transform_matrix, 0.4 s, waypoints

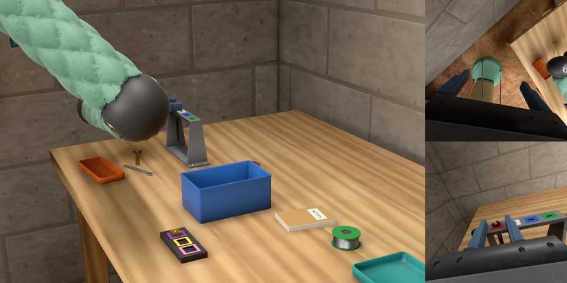R 640 -441 125, 77 -63 -10, -64 -77 -1, 39. L 442 -51 305, -1 0 -100, 0 -100 0, 110. Camera -734 -1263 554, 84 44 -32, 45 -89 -3
right matrix: 0.074 -0.635 0.769 0.640 -0.070 -0.772 -0.632 -0.441 0.995 -0.007 -0.101 0.125; gripper: 0.039
left matrix: 1.000 0.001 -0.005 0.442 0.001 -1.000 0.003 -0.051 -0.005 -0.003 -1.000 0.305; gripper: 0.110

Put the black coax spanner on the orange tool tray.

right matrix: 0.075 -0.635 0.769 0.640 -0.071 -0.772 -0.631 -0.441 0.995 -0.007 -0.103 0.126; gripper: 0.001
